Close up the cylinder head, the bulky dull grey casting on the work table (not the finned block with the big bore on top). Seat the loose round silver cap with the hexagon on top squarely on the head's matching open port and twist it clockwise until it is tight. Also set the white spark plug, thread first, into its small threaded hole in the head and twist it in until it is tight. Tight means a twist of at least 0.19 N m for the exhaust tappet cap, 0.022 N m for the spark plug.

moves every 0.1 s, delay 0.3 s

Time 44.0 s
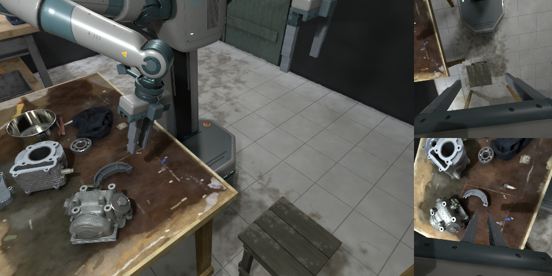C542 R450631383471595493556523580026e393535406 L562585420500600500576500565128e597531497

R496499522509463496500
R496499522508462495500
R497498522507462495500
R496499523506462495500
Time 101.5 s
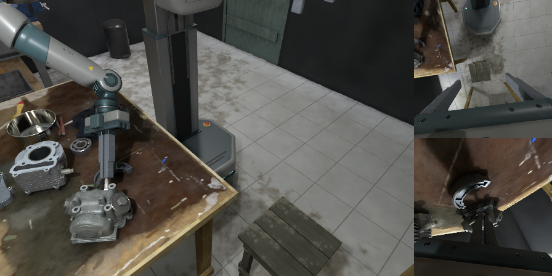C542 R431643365507561421589460478004e364544422 L562549420500600500576500565128e597495497

R500497501495460552500
R500498502495460553500
R500499502496460553500
R500500502496460553500
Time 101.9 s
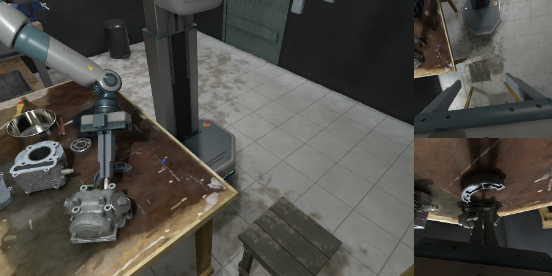C542 R431643365507560421599501510012e364543422 L562549420500600500576500565128e597495497

R500499502496460553500
R500499502495460553500
R500498501495460553500
R500499501495459553500
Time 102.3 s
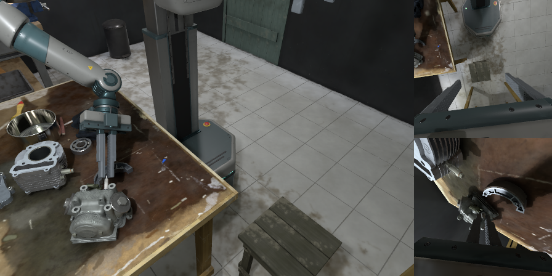C542 R431643365507561421563558551012e364543422 L562549420500600500576500565128e597495497

R500499501496459553500
R500499501496460553500
R500498501495460553500
R501498502495460553500
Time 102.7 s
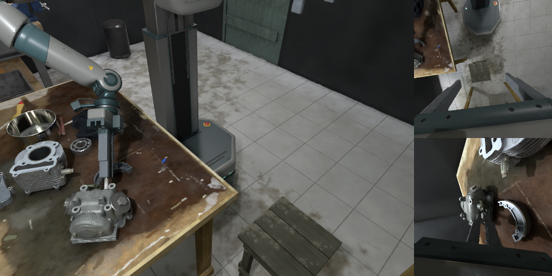C542 R431643365507561421488579560012e364543422 L562549420500600500576500565128e597495497

R501498502495459553500
R500499501496460553500
R500499501496460553500
R500499501496460553500
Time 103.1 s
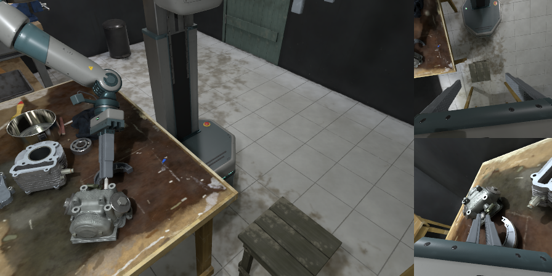C542 R431643365507560421420550532012e364544422 L562549420500600500576500565128e597495497

R500499502496459553500
R500498501496459552500
R500498501496462549487
R500498501497474534500
